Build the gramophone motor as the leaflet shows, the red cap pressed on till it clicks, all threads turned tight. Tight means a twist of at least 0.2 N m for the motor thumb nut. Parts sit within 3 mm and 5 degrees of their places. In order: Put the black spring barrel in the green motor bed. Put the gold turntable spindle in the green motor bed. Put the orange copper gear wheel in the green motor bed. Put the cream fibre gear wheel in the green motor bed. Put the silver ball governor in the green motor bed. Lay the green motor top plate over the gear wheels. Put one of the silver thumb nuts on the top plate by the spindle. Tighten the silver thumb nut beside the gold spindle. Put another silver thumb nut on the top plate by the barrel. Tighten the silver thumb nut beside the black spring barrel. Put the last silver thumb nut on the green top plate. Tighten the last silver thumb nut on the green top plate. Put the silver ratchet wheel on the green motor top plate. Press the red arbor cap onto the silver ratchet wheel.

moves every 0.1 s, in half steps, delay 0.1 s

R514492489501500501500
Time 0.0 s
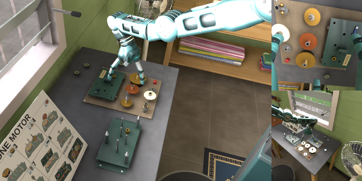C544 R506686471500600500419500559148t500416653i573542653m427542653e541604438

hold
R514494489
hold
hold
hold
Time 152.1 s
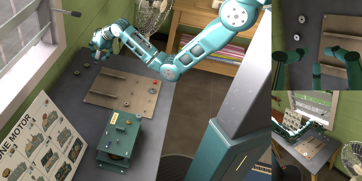C544 R470687493480598509575521438037t500473652i523513652m476514652e554655448

R504544501e482534497
R504544501e482534497
R503542501e480534498
R503542501e480534498
R503544501e482534497
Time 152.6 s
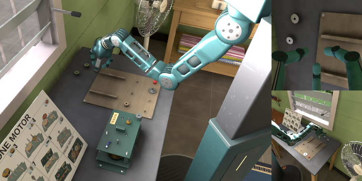C544 R471699493480598509575521438037t500473652i523513652m476514652e554667448

R504544501e482534497
R504538501e482534497
R504528501e479532500
R503514501e479516500
hold
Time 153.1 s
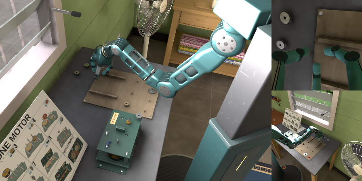C544 R471709493480598509575521438037t500473652i523513652m476514652e554678448

hold
hold
hold
R503502501
R495492504
R483480507
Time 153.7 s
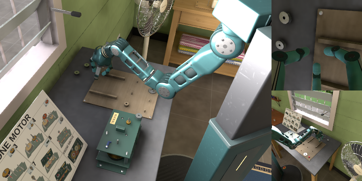C544 R471709493480598509575521438037t500473652i523513652m476514652e553679448

R464480512
R442488516
R424496520
R419504522501500502500
R426508519
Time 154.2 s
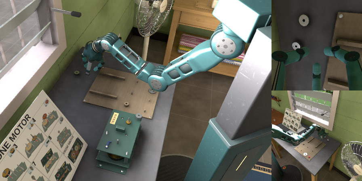C544 R458706497480598509576521438037t500473652i523513652m476514652e542671453

R438512516501502502500
R459514511
R479514507
R495510504
hold
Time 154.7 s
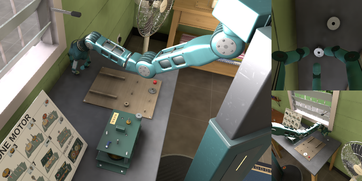C544 R442709501480598509575521437037t500473652i523513652m476514652e530659457

hold
R511508496
R512516492
R511524494
R508526498t500502500i498499500m502499500
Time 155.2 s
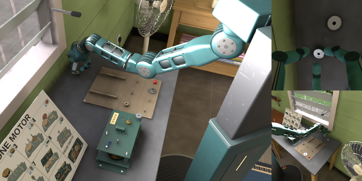C544 R442711500479597509575522437037t500473652i523513652m476514652e531660456

R508524499t500505500i496498500m507496500
R506516500i496498500m508495500
R508508499t500505500i496497500m504498500
Rt500505500i497498500m504498500
Ri497498500
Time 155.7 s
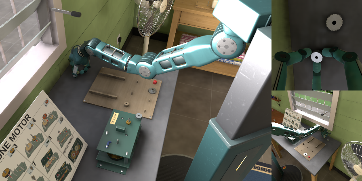C544 R443716500479597509575522438026t500478652i519511652m483510652e531660456

R506504498t500503499i496498499m505497498
Rt500511494i486492492m515491491
Rt500518490i478487486m523487485
Rt500517491i480488488m521488487
Ri480488488m521488487
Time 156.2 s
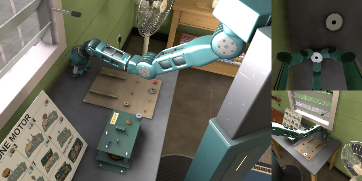C544 R443716500479597509575522438019t500482651i516509651m485509651e531660456

Rt500518491i478487486m523487485
R506498500
R506494500
hold
hold
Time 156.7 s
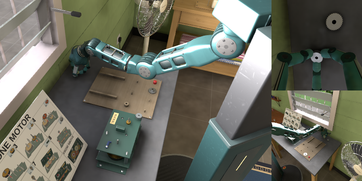C544 R442716500479597509575522437018t500482651i516509651m485508651e531660456

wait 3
R506496500
hold
R506496500
hold
hold
B499500500
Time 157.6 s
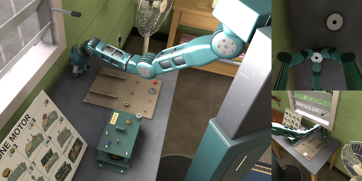C544 R442715500479597509575522437018t500482651i516509651m485508651e531660456

B491500500
B477500500
B468500501
B471500501
B483500501
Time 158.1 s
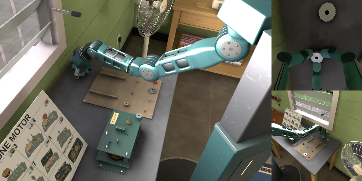C544 R446716494479598508575521437018t500482651i516509651m485508651e534660449

hold
R497508503
hold
hold
hold
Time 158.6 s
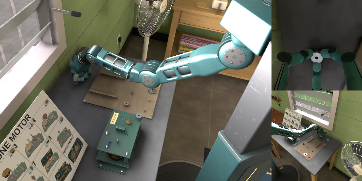C544 R446716487480598509575521438018t500482651i516509651m485508651e535660444

hold
hold
hold
hold
R512484490
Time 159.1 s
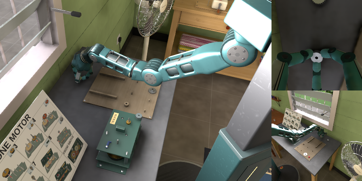C544 R447716489479597509575521437018t500482651i516509651m485508651e535660444

R524472490
R548472491
R568476491
R586484486
R590488480
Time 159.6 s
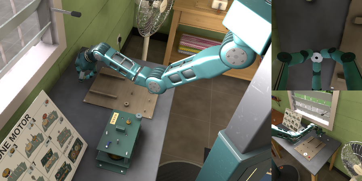C544 R455710485479597510575522438018t500482651i516509651m485508651e543668442

R583496478
R572504481
R553510488
R534514494
R516510499
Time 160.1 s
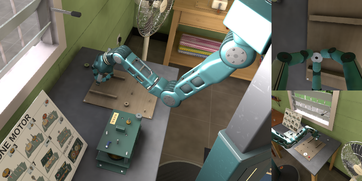C544 R474709481479597510575522438018t500482651i516509651m485508651e558679436

Rt500517491i479487487m523488486
hold
hold
hold
hold
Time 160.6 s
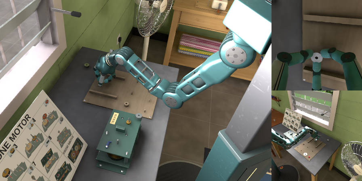C544 R476710480479597509575522438018t500482651i516509651m485508651e559680436

R504502501
hold
R504502501
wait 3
R503496501
R503486501e483478499
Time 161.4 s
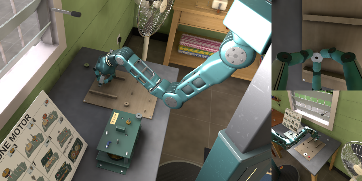C544 R476710480479597509575522438018t500482651i516509651m485508651e559680435

R503476501e482464497
R504468501e484456497
R504460501e482452497
R504450501e481448500
R503448501e479448500
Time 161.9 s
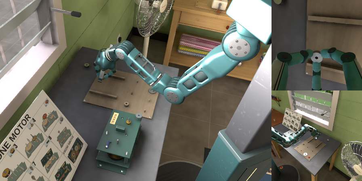C544 R476701480479597509575522438018t500482651i516509651m485508651e559673435

R503454501m523488485e481450500
R504460501m523488485e480452498
R504460501m523488486e482452497
R504462501m523488486e482452497
R503460501m523488485e480450498
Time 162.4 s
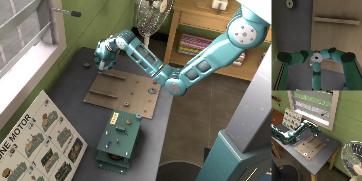C544 R476689480479597509575522438018t500482651i516509651m485508651e559661436

R503458501m523488485e480450498
R503460501m523488485e480450498
R504464501m523488485e482452497
R504462501m523488485e482450497
R504458501m523488485e480450498
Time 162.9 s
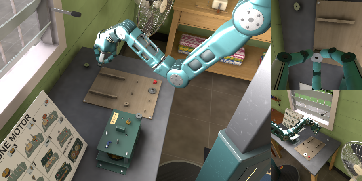C544 R476677480479597509575522438018t500482651i516509651m485508651e559648436

R504456501m523488485e479450498
R504462501m523488485e480450498
R503460501m523488485e480448498
R503458501m523488485e479448498
R503458503m523488485e479450498
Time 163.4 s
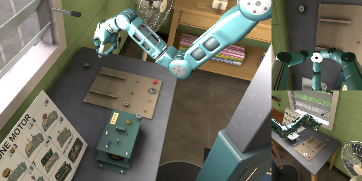C544 R476667480479597509575522438018t500482651i516509651m485508651e559639436

R505462503m523488485e480452498
R504462501m523488485e480452498
R504462501m523488485e480452498
R504468501m523488485e480452498
R504476501m523489485e482454497
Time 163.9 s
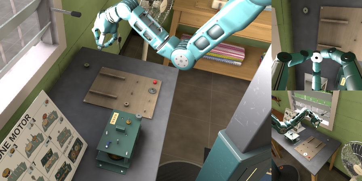C544 R476656480479597509575522438018t500482651i516509651m485508651e559628436

R504486501m523489485e482468497
Rm523489485
Rm523489485
Rm523489485
Ri478487486m523489485
Rm523489485
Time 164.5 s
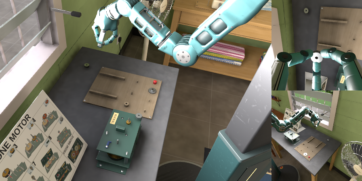C544 R476654480479597509575522438018t500482651i516509651m486508651e560623435

R503498497m523489485
R507490487500502500500m523489485
R509490470500504500500m523489485
R514502443500508500500m523489485
R517518421497512499500m523489485
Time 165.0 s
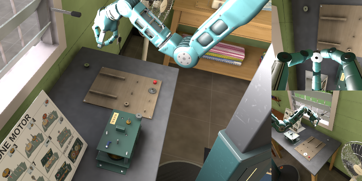C544 R477652475479597510574522436018t500482651i516509651m486508651e561624434

R517530409497512499500m523489485
R517536407499512498500m523489485
R519540406499512498500m523489485
R519540406497510499500m523489485
R519540408497508499500m523489485
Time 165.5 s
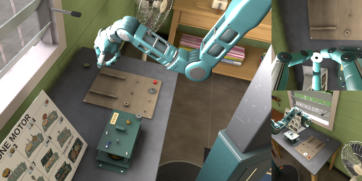C544 R481661450482598511566521428018t500482651i516509651m486508651e568628422

R519540408497508499500m523489485
R519540406498508501500m523489485
R519540406499508498500m523489485
R519540406499506498500m523489485
R517538407497504499500m523489485
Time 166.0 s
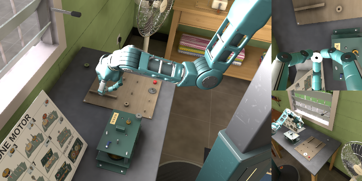C544 R485671425483598512561520423018t500482651i516509651m486508651e574630415

R519540406497504499500m523489485
R517540409497506499500m523489485
R517540415m523489485
R513538429497502499500m523489485
R510534453497502499500m523489485
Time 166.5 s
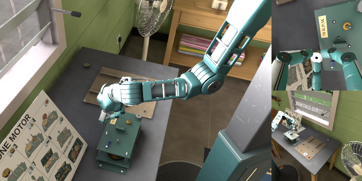C544 R489682400484598512558519421018t500482651i516509651m486508651e573629408

R507524477m523489485
R506512492m523489485
Rm523489485
Rm524489485
Rm524489485
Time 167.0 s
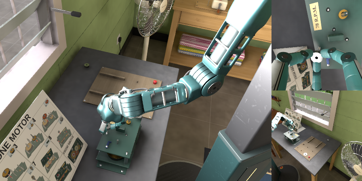C544 R489687395485598511557518420018t500482651i516509651m486508651e572629405

Rm523489485
R501502504497500499500m523489485
R501504504m523489485
R503508503m524489485
R504512501i478487486m524489485
R504512501m524489485
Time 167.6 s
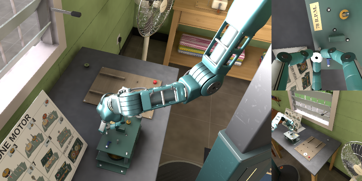C544 R489687395486598510557517420018t500482651i516509651m486508651e571629406

R503510501500500500500m523489485
R503512501m523489486
R504512501t501517491m523489486
R504510501t501517491i479487486m524489485
R504510501t501517491i479487486m524489485
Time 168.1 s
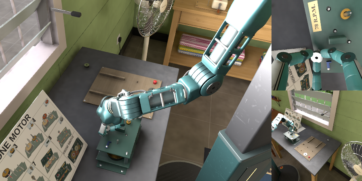C544 R489691395486598510557517420018t500482651i516509651m486508651e571629406

R503512501t501517491i479486487m523489486
R503512501t501517491i478486486m524489485
R503510501t501517491i478486486m524489485
R504508501t501517491i479486486m524489485
Rt501517491i479486486m523489485
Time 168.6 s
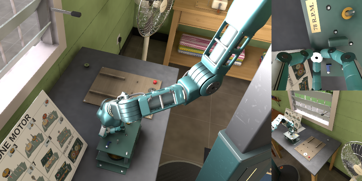C544 R489694395486599510557516420018t500482651i516509651m486508651e571628405

Rt501517491i479486487m523489486
Rt501517491i479486487m523489486
Rt501517491i479486487m524489486
Rt500511495i487491493m515493492
Rt500502499i497498499m503499499
R503500501497500497500t500499500i501500500m499500500
R501500504493500490500t500499500i501501500m499501500
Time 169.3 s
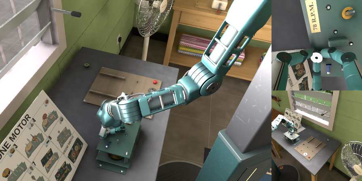C544 R489694395486599510557516420020t500481652i516509651m485509652e571628405

R499500504489500485500t500498500i501501500m499501500
R499500504486500481500t500498500i502501500m498501500
R501498504489500485500
R503496503493500492500
R505498503
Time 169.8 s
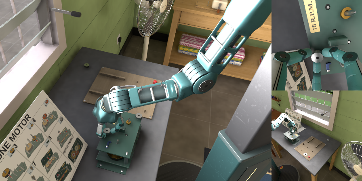C544 R489694396499600500558501419026t500478652i519511651m482510652e566627406

Rt500499500m498501500
Rt500498501i501501501m497502501
Rt500503501i498499501m503498501
R503502501m503498501
R504504501500518500500t500504500i497498500m504498500
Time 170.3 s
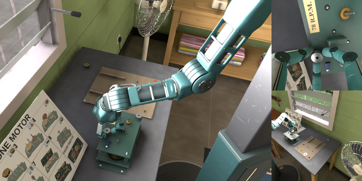C544 R489694396500600500558500419026t500479653i519511652m482511653e565627406

R504502501500560500500t500502499i497498499m503498498
R505498503500594500500t500506498i493496497m508495496
R505498503502608499500t500510495i488493494m512493493
R505496503501612497500t500511495i487493493m513492493
R503490501498612501500i488493494m512493494
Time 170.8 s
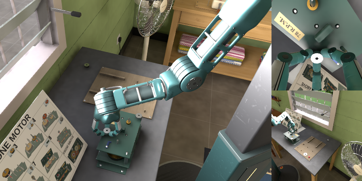C544 R489695396500600500491500400020t500482652i516509652m485509652e555622402

R501486502499592503500t500506498i493496497m507496497
R501484502499550504500t500501500i499500500m501499500
R500484500499498504500t500499500i501501500m499500500
R503490501499442503500t500498500i502501500
R503494501497402503500t500497500i502501500m499501499
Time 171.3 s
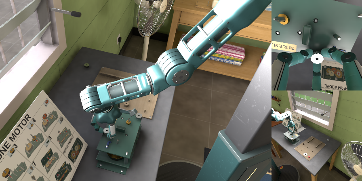C544 R489694396501600501450501414022t500481652i517510652m483510653e544615401

R502494499497388503500t500496500i502501500m499501499
R503498501501386502500i502501500m498501499
R503500501501386502500t500497500m498501500
R503500501501404502500t500504501i497498501m502499501
R503500501501446504500t500504500
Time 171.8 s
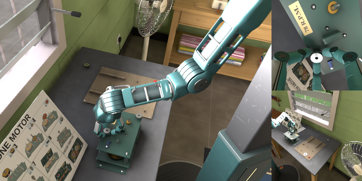C544 R489694396501600500546499411029t500477652i520511652m481511652e561625404

R503502501501500504500t500505500
R503502501501556502500t500504498i495497498m505497498
R503500501500596500500t500508497i490494495m510494495
R504496501500610500500t500509496i489494494m511494494
R505494503500610500500i489494494
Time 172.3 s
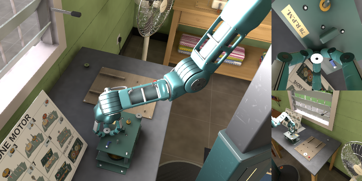C544 R489695396500600500512500401020t500482652i516509652m484509652e558624403

R501490502499610503500t500509496i489493494m510494495
R499486503499594503500t500506498i493496497m506496497
R498482501499552503500t500501500i499499500m501499500
R498484501497498503500t500498500i501501500m499500500
R501490502497442503500t500498500i501501500
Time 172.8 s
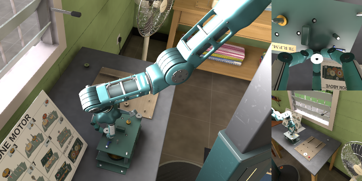C544 R489694396501600501443501418021t500482652i516509653m483510652e543614401

R503494501499404503500t500497500i502501500m499501500
R504494501499390504500t500497500i502501500m498501500
R504498501501388502500t500497500i503502500m497502500
R504502501501388502500m498501500
R503502501501406502500t500504500i496498500m503498500
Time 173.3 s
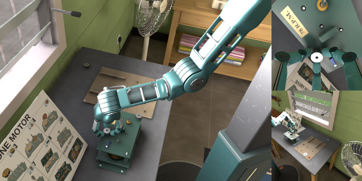C544 R489694395500600500539500408029t500477652i520512653m480511652e561625404

R505502503501450502500t500505498i493496497m506497498
R505502503501502502500t500501500i499499499m500500501
R505502503498558501500t500500501i499499499m500500501
R504500501498596501500t500507497i489494495m510494495
R505498503500610500500t500516493i479488489m521488488
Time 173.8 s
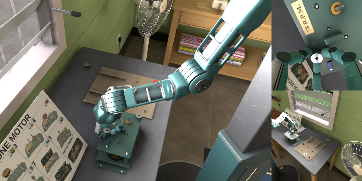C544 R489694396500600499533499406024t500480652i517510652m482510653e562625405

R505496503502612499500t500520489i475486484m524486484
R501490502500612500500t500518491i477487486m521488486
R499484503499596503500t500511495i486492493m513492493
R499482503499552503500t500501499i498499499m502499499
R498482501497516505500t500499500i501501500m499500500
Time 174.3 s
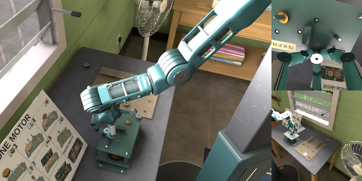C544 R489695396501600501444501417019t500482651i515509651m484509651e544615401

Rt500498500i501501500m499501500
Rt500498500i501501500m499501500
Rt500497500i502501500m499501500
Rm499501499
hold
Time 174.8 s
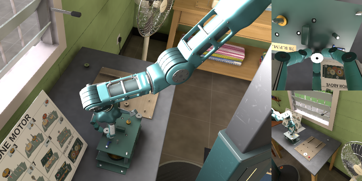C544 R489694396500600500441500419026t500478652i518511652m482511652e543614401

Rt500499500i501501500m498501500
R497486499t500499501i502501501m498501501
Rt500498501m498501501
R498486501
hold
hold
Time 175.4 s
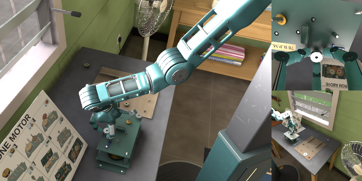C544 R489694396500600500442500419031t500476652i520512652m479512652e543614401

R503492501499454503500
R507498502500408500500
R507498502501390502500
R506496500501388502500
R507500502501388502500
